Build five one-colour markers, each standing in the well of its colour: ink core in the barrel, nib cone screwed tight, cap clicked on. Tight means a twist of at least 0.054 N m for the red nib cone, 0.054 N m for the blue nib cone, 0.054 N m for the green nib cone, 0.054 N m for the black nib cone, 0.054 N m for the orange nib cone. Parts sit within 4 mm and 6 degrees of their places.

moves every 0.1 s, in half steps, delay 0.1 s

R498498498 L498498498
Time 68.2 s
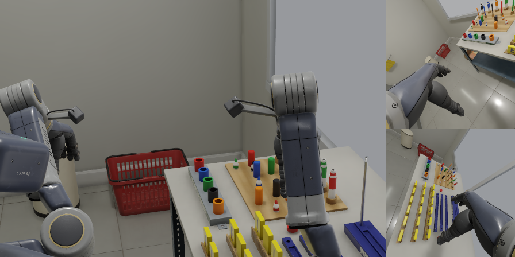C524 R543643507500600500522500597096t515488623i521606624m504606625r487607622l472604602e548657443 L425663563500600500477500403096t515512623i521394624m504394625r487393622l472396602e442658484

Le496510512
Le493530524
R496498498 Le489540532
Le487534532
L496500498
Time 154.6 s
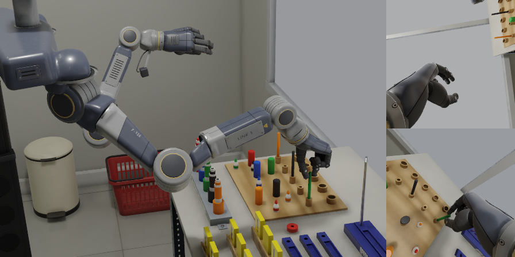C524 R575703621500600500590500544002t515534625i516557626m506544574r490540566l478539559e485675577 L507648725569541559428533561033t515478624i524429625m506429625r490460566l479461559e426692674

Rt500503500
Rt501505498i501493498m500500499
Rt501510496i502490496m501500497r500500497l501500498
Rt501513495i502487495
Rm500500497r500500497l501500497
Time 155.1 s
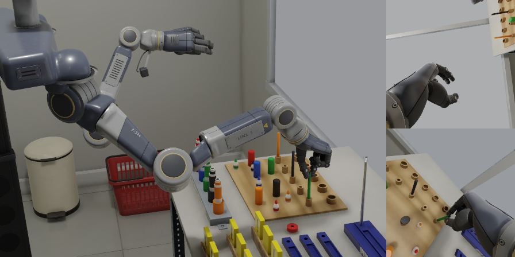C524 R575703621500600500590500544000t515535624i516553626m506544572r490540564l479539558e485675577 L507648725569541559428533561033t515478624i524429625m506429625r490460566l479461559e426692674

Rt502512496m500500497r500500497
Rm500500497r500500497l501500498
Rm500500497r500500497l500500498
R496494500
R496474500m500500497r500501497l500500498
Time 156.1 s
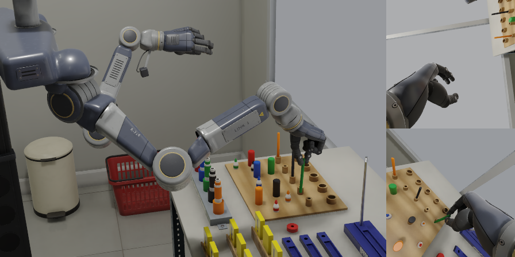C524 R569692622498600504589500546000t515536624i516554626m506544563r490541557l478540552e485673575 L507648725569541559428533561033t515478624i524429625m506429625r490460566l479461559e426692674

R408462515518488511500m500501499r500502499l500501499e473518477
R406464517518488511500e473522483
R404466517520488513500e474526489
R406468517520488515500e476524491
R407470519518488515500e478522495
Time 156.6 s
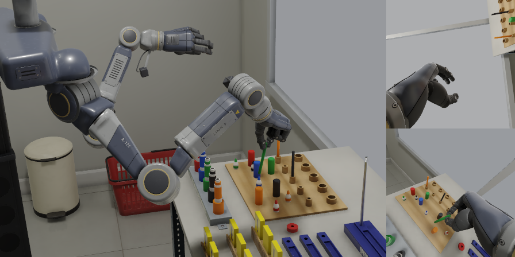C524 R544683627486597522583499555000t515536624i516554626m506545562r490543556l478541551e477679570 L507648725569541559428533561033t515478624i524429625m506429625r490460566l479461559e426692674

R405470519518488515500e476522497
R404472517518488515500
R410478517518488515500
R430490514514490514500
R454500509508494510500
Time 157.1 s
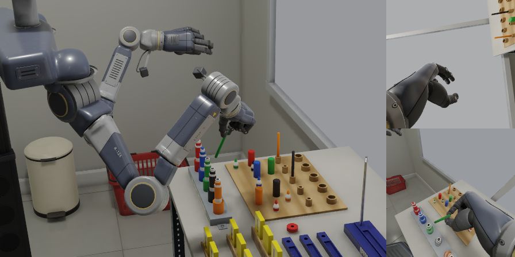C524 R519676632471589535577499564000t515536624i516554626m506545562r490543556l478541551e470687569 L507648725569541559428533561033t515478624i524429625m506429625r490460566l479461559e426692674

R476502507504496506500
R490502502
R494500502
hold
hold
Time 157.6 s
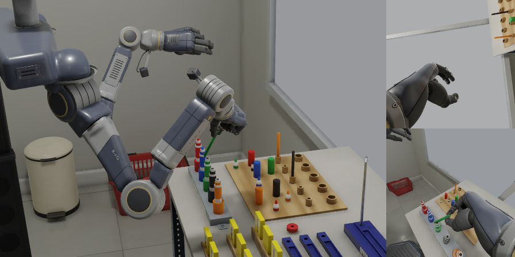C524 R514676633467587537575500566000t515536624i516554626m506545562r490543556l478541551e467689570 L507648725569541559428533561033t515478624i524429625m506429625r490460566l479461559e426692674

hold
R498498500502502500500
R496498498506504498500
R496500498506504498500
R498504498504502498500
R502506496
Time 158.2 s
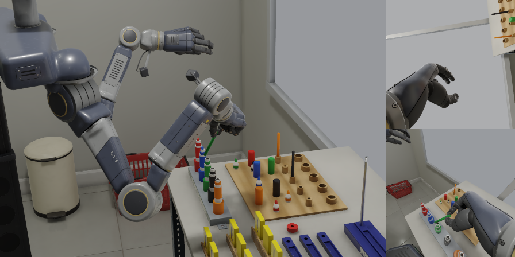C524 R514677633469586541577497564000t515536624i516554626m506545562r490543556l478541551e465691570 L507648725569541559428533561033t515478624i524429625m506429625r490460566l479461559e426692674

R504504496
R504504496
R502504494498500498500
R498500498496500496500
R494496504494500494500
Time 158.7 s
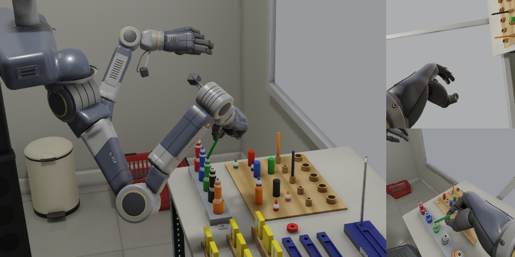C524 R515678631470586541577497564000t515536624i516554626m506545562r490543556l478541551e464692570 L507648725569541559428533561033t515478624i524429625m506429625r490460566l479461559e426692674

R490494508492500492500
R488494510490500492500
R488494512490500492500
R488494510492500490500
R488494510492500490500
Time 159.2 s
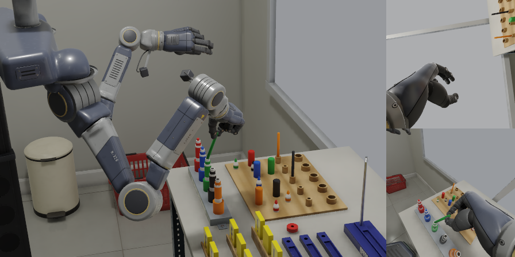C524 R514677633476591533577497564000t515536624i516554626m506545562r490543556l478541551e465691570 L507648725569541559428533561033t515478624i524429625m506429625r490460566l479461559e426692674

R488496510490500492500
R488496510490500492500
R488496510492500490500
R488496512492498490500e508490494
R488496512490498492500
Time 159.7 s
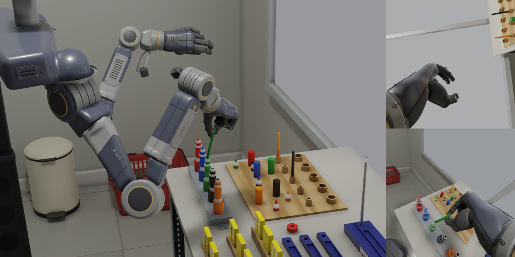C524 R512677636484596525576496565000t515536624i516554626m506545562r490543556l478541551e467689570 L507648725569541559428533561033t515478624i524429625m506429625r490460566l479461559e426692674

R488498510490500492500
R488498510490500492500
R488498510492500490500
R490498508494500492500
hold
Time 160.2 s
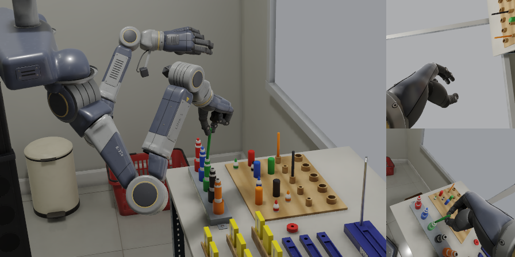C524 R510677638492598516576496565000t515536624i516554626m506545562r490543556l478541551e470687569 L507648725569541559428533561033t515478624i524429625m506429625r490460566l479461559e426692674

hold
R498500500
hold
R492502508492500494500
R481506521480500485500
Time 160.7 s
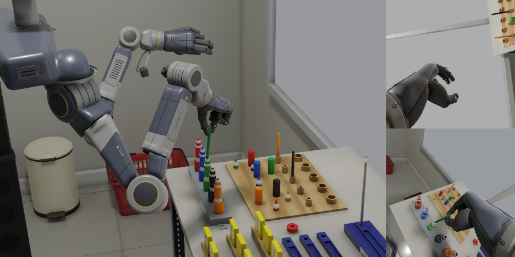C524 R509677638493599514576496565000t515536624i516554626m506545562r490543556l478541551e470687569 L507648725569541559428533561033t515478624i524429625m506429625r490460566l479461559e426692674

R479518523479500483500t503512496
R486534512490500490500
R494550502
R498562498
R498564500e442542502
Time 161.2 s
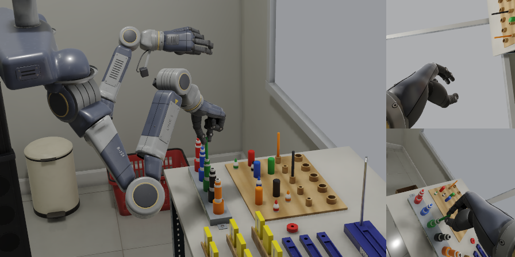C524 R507686641502600503575497566000t515536624i516554626m506545562r490543556l478541551e468690571 L507648725569541559428533561033t515478624i524429625m506429625r490460566l479461559e426692674

R496556500
R496538500
R498516502
hold
hold
